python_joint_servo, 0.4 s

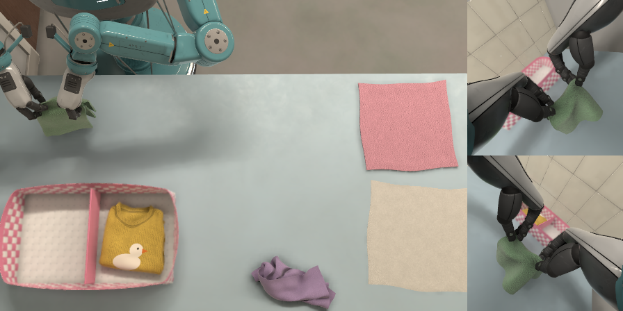R joints 77 41 -68 132 46 -85 74, 458 -81 939, 0 18 -98, 98 21 4, 3, tips 16 37 124, 21 55 126, 4 56 125. L joints 75 24 -67 124 40 -91 72, 462 2 939, -1 -17 -98, -96 27 -4, 1, tips 16 -36 125, 22 -51 126, 3 -52 124. Torso joints 242. Base. Camera 859 390 2042, -23 0 -97, 1 100 0
right.servo_j([1.347, 0.724, -1.194, 2.311, 0.800, -1.475, 1.293])
right.gripper.move(0.003)
right.move_thumb(0.016, 0.037, 0.124)
right.move_index(0.021, 0.055, 0.126)
right.move_middle(0.004, 0.056, 0.125)
left.servo_j([1.309, 0.424, -1.172, 2.161, 0.703, -1.595, 1.254])
left.gripper.move(0.001)
left.move_thumb(0.016, -0.036, 0.125)
left.move_index(0.022, -0.051, 0.126)
left.move_middle(0.003, -0.052, 0.124)
torso.move(0.242)
base.move(0.000, 0.000, 0.000)

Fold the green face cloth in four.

right.servo_j([1.369, 0.722, -1.173, 2.305, 0.838, -1.491, 1.283])
right.gripper.move(0.000)
right.move_thumb(0.019, 0.069, 0.109)
right.move_index(0.019, 0.033, 0.115)
right.move_middle(0.005, 0.047, 0.120)
left.servo_j([1.327, 0.418, -1.152, 2.163, 0.727, -1.618, 1.256])
left.gripper.move(0.000)
left.move_thumb(0.019, -0.069, 0.109)
left.move_index(0.018, -0.027, 0.114)
left.move_middle(0.004, -0.044, 0.120)
